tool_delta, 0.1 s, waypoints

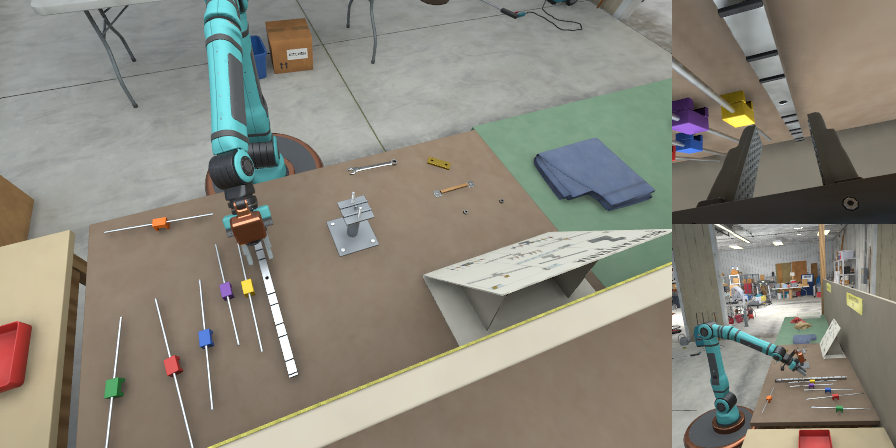R -173 724 341, 26 67 -69, 94 0 35, 40. Camera 788, 2 85 52, 100 -3 0

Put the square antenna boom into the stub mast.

R506501511500500500500
